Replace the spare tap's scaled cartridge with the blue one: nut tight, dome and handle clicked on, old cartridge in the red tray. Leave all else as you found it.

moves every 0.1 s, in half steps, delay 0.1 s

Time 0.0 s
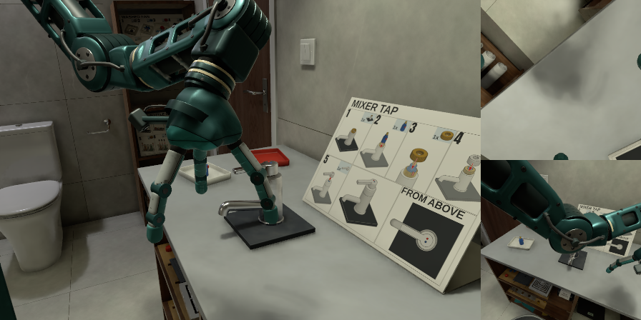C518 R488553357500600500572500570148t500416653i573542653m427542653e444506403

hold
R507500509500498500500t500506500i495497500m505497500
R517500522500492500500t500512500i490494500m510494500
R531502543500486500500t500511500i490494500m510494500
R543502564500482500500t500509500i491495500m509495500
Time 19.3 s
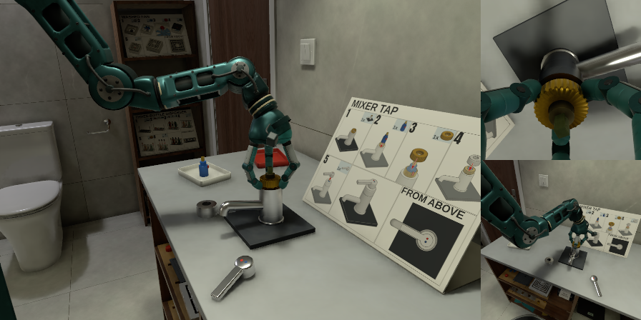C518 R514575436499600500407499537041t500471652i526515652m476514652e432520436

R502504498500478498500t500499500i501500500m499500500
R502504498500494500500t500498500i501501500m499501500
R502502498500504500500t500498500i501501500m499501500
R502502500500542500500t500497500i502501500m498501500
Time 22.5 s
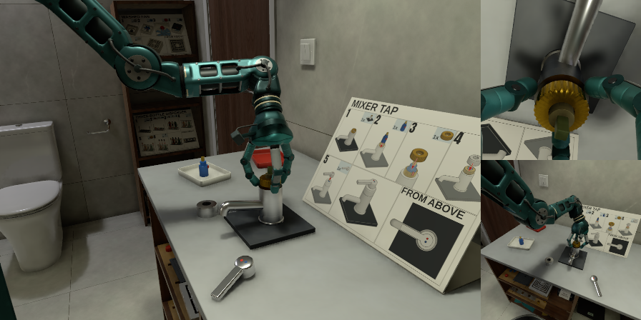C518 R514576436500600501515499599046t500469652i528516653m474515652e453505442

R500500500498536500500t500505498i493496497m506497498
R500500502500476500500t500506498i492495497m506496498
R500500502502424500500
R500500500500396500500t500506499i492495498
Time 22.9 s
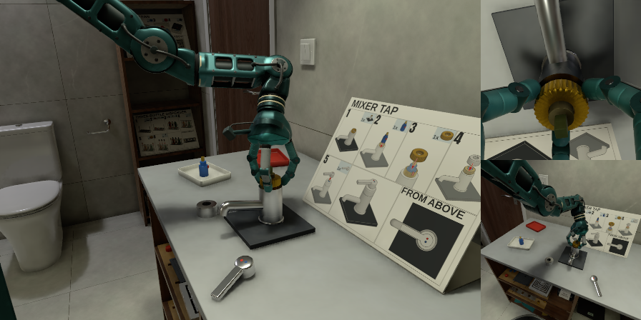C518 R514575436500600501504499600043t500470652i527515652m476514651e451507442

R500502500500388500500t500507498m506497498
R500502500500388500500t500508498i490494497m507496498
R500502500500388500500i489493496m509495497
R500502498500390498500t500509497i488493496
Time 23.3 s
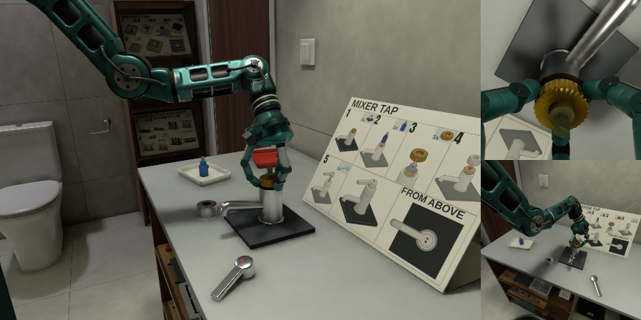C518 R514575436499600500428499570042t500470652i526515652m476514651e437517439

R500502498502394498500t500509497i488493495m510494496
R502502498502420498500t500504498i494496498m505497498
R502500498502462498500t500499500i501500500m500500501
R502500498502516498500m499500500
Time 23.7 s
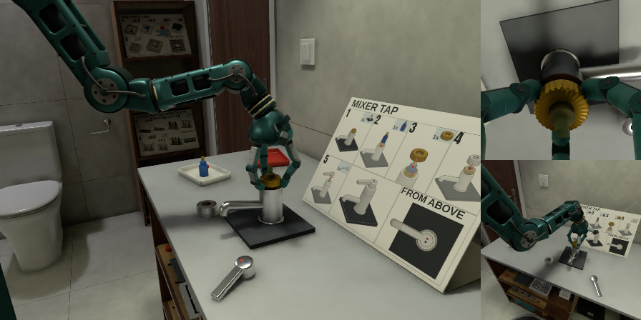C518 R514575436500600500402500521042t500470652i526515652m476514651e431521435

R502502500500568500500t500498500i502501500m499501500
R502502502500598502500t500498500i502501500m499501499
R502500500500608500500t500497500i503502500m498501499
R502498500498612500500t500497500i503502500m497501500
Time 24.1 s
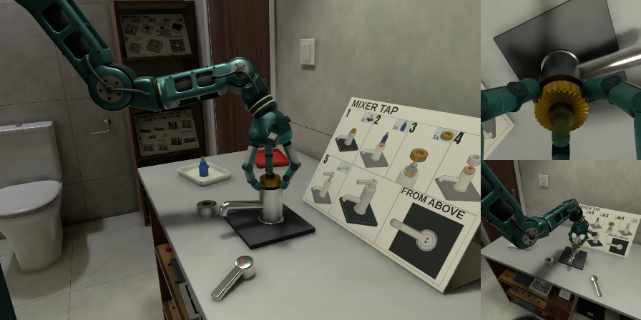C518 R514575436499600501426499567048t500468652i529517652m474515652e437517439

R502498502498612500500i501501500
R500498502500610500500t500504500i496498500m502499501
R500500500500610500500t500504500i496498500
R500498498498588502500t500504500i496498500
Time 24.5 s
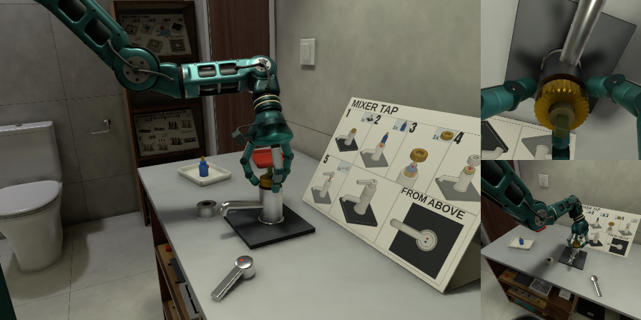C518 R514576436501600501511499599047t500468652i528516652m473516652e452506442

R500498500498544502500t500504499i494497498m506497498
R500500500500514500500t500504498i493496497m506496497
Rt500507498i491495497m508495497
Rt500508498i490494497m508495497
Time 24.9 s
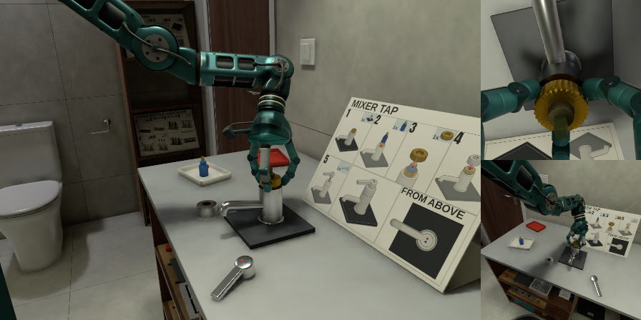C518 R514575436500600500531500595043t500470652i526515652m475514651e457501443

Rt500508498m509495497
Rt500509497i489493496m510494496
R500500502500474500500t500510497i487493495m511493496
R500500502500430500500i486492495m512493496
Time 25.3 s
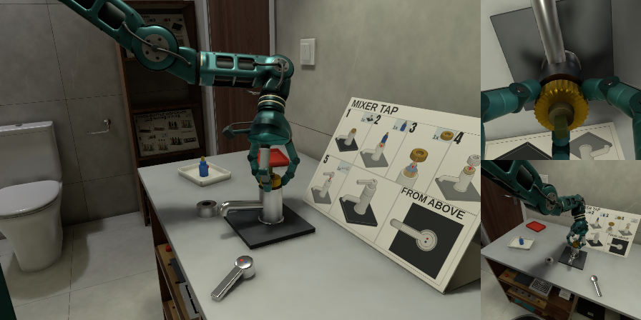C518 R514575436500600500524500597042t500470652i526515652m476514651e455503443

R500500502500400500500t500512496i485491494m512493495
R498500500500390500500i484491494m513492495
R500500500500388498500t500513495i483490493m514492494
R500502500500388498500t500514495i482489492m516491493
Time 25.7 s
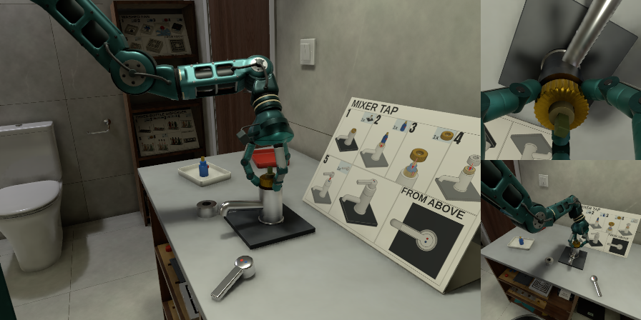C518 R514575436499600500448499585041t500471652i526515652m477514652e440515440

R500502498500390498500t500513495i483490493m514492494
R500500498500394500500i484490493
R502500498500414498500t500507498i491494497m508495497
R502500498502452498500t500501500i499500500m501499500
